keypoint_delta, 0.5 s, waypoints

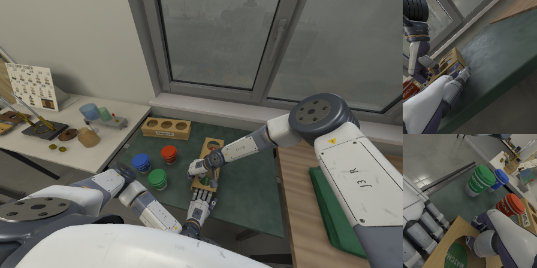R -17 650 291, 6 100 0, -99 6 16, 0, tips 18 53 117, 21 66 125, 4 65 124, -13 65 122, -27 64 109. L 12 705 163, 9 96 26, -31 28 -91, 24, tips 56 -104 74, 28 -140 100, 3 -145 110, -17 -140 102, -40 -124 84. Base. Camera 1397, 0 74 68, 100 0 0

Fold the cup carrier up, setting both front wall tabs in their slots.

R499506501503499500503499500t502519488i500484495m500494498r500497500l499499500 L493487469499498497496505486t500500500i499497497m502516512r499496496l500499499 B500500500
